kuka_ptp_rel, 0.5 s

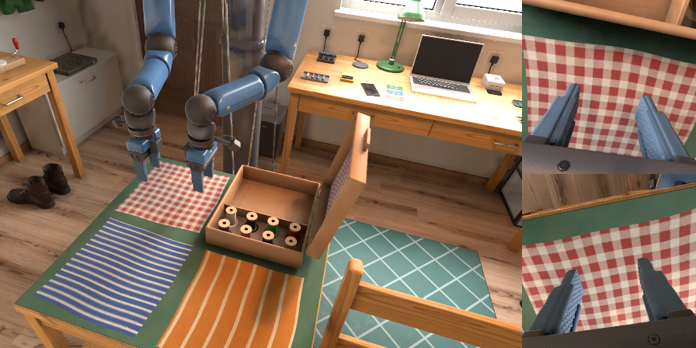R joints -18 6 85 -1 -92 -72, 446 -109 839, 0 0 -100, -100 0 0, 60. L joints -21 6 86 1 -92 -69, 436 58 844, -1 0 -100, 100 0 -1, 60. Torso joints 781. Base. Camera 1122 377 1465, -77 -17 -62, -28 96 8

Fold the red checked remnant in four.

R: PTP_REL {A1 -0.75, A2 1.46, A3 -7.89, A4 -0.01, A5 6.44, A6 0.83}
L: PTP_REL {A1 1.41, A2 2.44, A3 -9.94, A4 0.00, A5 7.49, A6 -1.54}
